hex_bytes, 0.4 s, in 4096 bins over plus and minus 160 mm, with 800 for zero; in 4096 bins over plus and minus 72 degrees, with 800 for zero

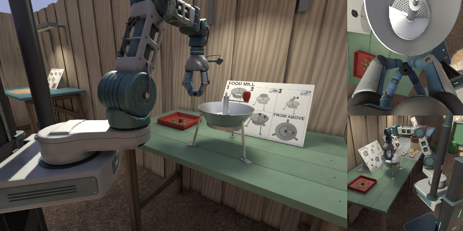R 100 130 798, 0 100 0, -89 0 -45, 26, tips 0 -21 156, 23 0 157, 0 24 157, -22 0 157. Base. Camera 373, 0 29 96, 100 1 0

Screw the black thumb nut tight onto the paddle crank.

AE25E15C58007FA6C2ED8800800800800800800800800800800800800800800800
